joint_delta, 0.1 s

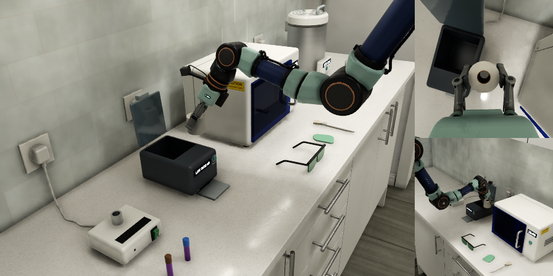R joints -6 20 86 10 -75 161, 564 97 155, 48 22 -85, 42 -91 0, 52. Torso joints 498. Base. Camera -188 871 649, 60 -66 -46, -76 -65 -5

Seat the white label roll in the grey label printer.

R499500500498500502498 B491555462
